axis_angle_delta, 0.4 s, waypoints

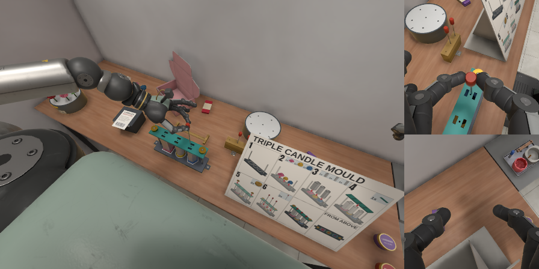R 602 -377 1132, 48 -33 -81, -49 -87 6, 52, tips 0 -36 145, 23 103 129, 0 34 146, -23 103 129. L 393 251 1076, 30 -71 -64, -93 -35 -5, 10, tips 0 14 145, 23 -78 145, 0 -14 146, -23 -79 145. Base. Head 29 56. Camera 116 35 1531, 49 27 -83, 48 -88 0

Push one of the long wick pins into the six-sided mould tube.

right position: -0.1 0.0 0.0; rotation: 0.33 -0.94 -0.07 0.1; gripper: 5.3; thumb: 0.0 0.0 0.0; index: 0.0 -0.1 0.0; middle: 0.0 0.0 0.0; ring: 0.0 -0.1 0.0
left position: 0.3 -0.2 -0.9; gripper: 0.0; thumb: 0.0 -1.2 -0.5; index: 0.0 0.0 0.0; middle: 0.0 1.7 -0.8; ring: 0.0 -0.1 0.0
base: 0.0 0.0 0.0
head: -0.1 0.0
